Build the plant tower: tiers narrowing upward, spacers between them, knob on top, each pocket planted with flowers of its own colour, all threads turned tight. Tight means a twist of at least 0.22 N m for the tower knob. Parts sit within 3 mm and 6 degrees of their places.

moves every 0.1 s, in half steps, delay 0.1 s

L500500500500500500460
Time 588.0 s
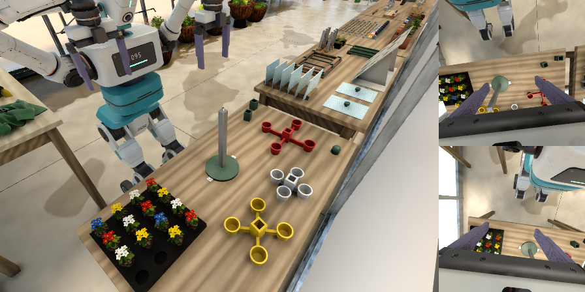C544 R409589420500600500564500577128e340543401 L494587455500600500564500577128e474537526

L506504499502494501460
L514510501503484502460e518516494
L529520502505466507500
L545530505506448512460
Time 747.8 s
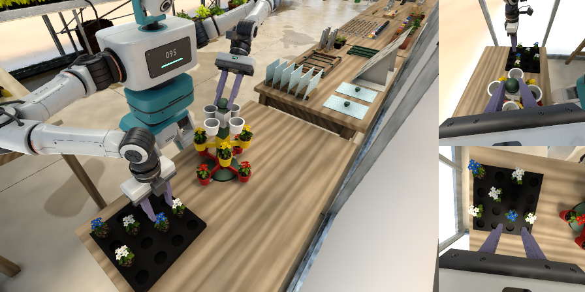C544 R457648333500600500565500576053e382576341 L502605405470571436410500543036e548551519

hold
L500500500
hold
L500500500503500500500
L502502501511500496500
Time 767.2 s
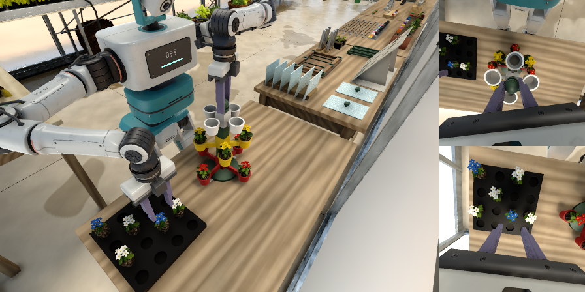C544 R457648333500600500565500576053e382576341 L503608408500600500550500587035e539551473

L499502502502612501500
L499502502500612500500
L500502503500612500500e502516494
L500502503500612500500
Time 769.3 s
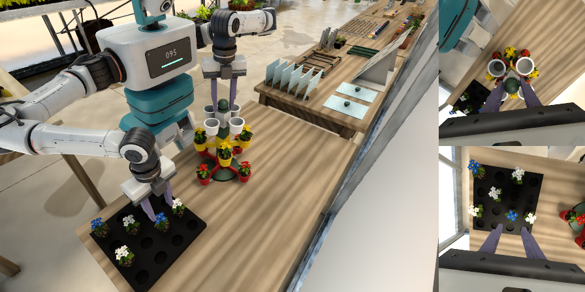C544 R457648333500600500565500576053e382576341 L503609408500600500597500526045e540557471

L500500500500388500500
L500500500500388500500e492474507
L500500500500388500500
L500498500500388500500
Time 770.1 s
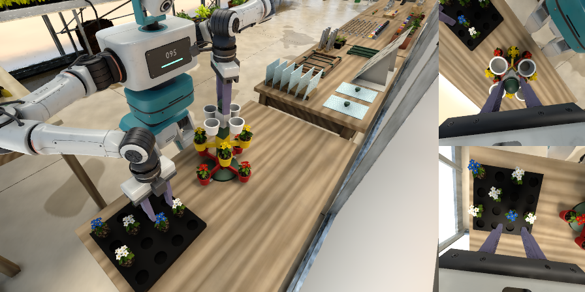C544 R457648333500600500565500576053e382576341 L503609408500600500459500591045e537546474

L500500500500390500500
L498500499500388500500e484468508
L498500499500388500500
L500500500498388499500
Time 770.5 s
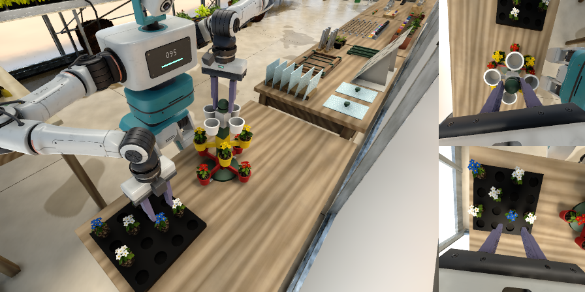C544 R457648333500600500565500576053e382576341 L503609408500600501404500529045e535540476

L502500501500388500500
L500500500500388500500e477468507
L500500500500388500500
L500498500500390500500
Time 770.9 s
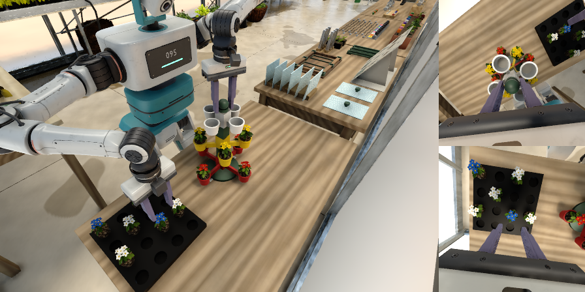C544 R457648333500600500565500576053e382576341 L503609408500600500416500446045e530534477

L500498500501390498500
L500500500501388498500e465464503
L500500500498388499500
L500500500500388500500
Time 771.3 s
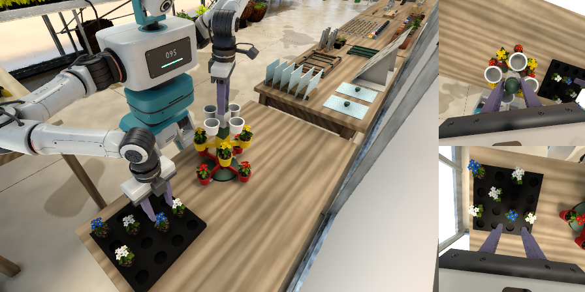C544 R457648333500600500565500576053e382576341 L503609408500600500486500401045e524526478

L500500500500390500500
L500500500500390500500
L499500502500396500460
L500500500500436500460
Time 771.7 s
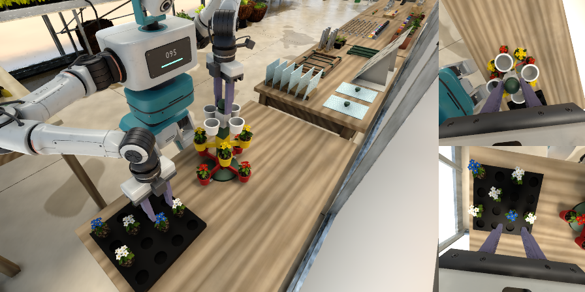C544 R457648333500600500565500576053e382576341 L503609408500600500565500424045e516520479

L501500498500480500460
hold
L500500500500500500463
hold
L500500500500508500500
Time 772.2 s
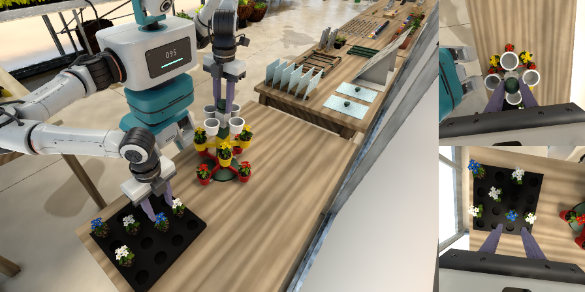C544 R457648333500600500565500576053e382576341 L503609408500600500578500437037e512518479

L500500500500548500500
L500500500500590500500
L500500500500608500500e534526499
L500500500500612500500
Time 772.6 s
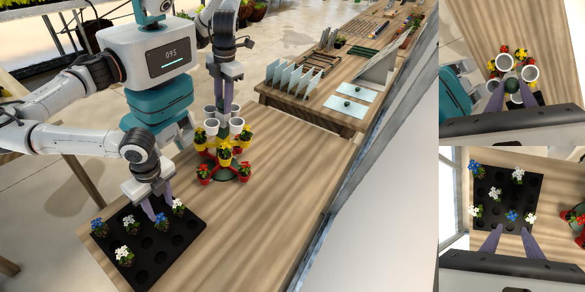C544 R457648333500600500565500576053e382576341 L503609408500600500551500414037e517521479

L499500502500612500500
L499500502500612500500
L499500502500612500500
L499500502500612500500
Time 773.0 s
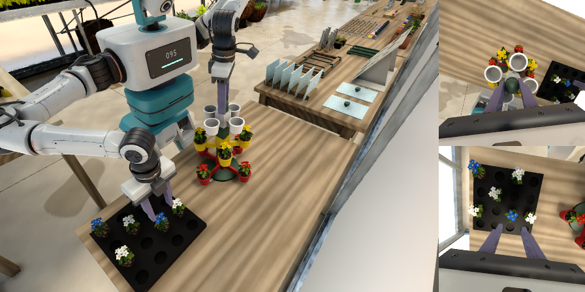C544 R457648333500600500565500576053e382576341 L503609408500600500468500405037e525527478

L499500502500612500500e524528496
L499500502500612500500
L499498502500610500500
L499498502500610500500
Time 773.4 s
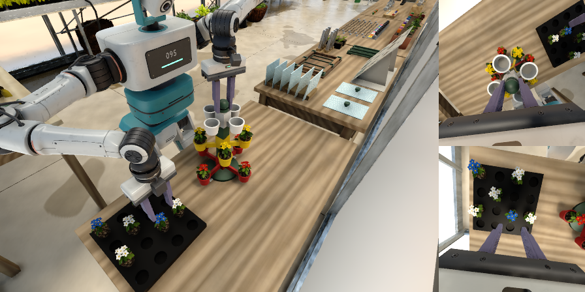C544 R457648333500600500565500576053e382576341 L503609407500600500407500463037e531535477

L500498503500612500500e518526494
L500498503500612500500
L500498503500612500500
L500498503500612500500
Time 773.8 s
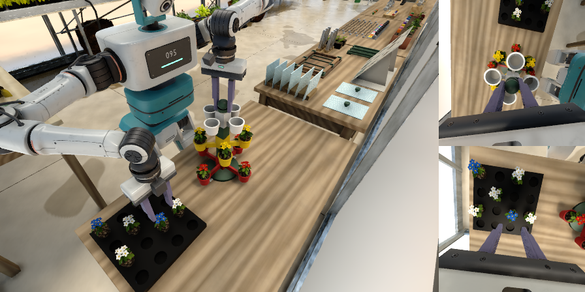C544 R457648333500600500565500576053e382576341 L503609407500600500411500545037e535541476

L502498501500612500500e509522495
L502498501500612500500
L502498501500612500500
L502498501500612500500
